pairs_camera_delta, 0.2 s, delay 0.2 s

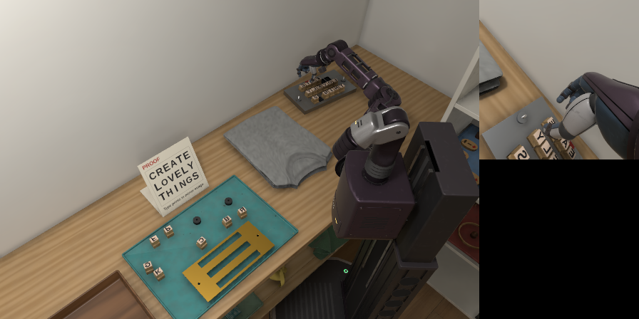R 265 -330 1739, -3 61 79, -79 -49 36, 25, tips 13 13 104, 13 65 105, 5 37 62, -8 35 54, -18 33 50. Base. Camera 1246, 1 -65 -76

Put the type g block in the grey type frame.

position x=-26 y=+10 z=-22 rotation rx=-0.6 ry=-3.3 rz=-2.3 grip=+1 thumb thumb_x=+0 thumb_y=+0 thumb_z=+0 index index_x=+0 index_y=+1 index_z=+0 middle middle_x=+0 middle_y=+0 middle_z=+0 ring ring_x=+0 ring_y=-1 ring_z=+1 little little_x=+0 little_y=-1 little_z=+0 | base forward=+0 left=+0 turn_left=+0.0
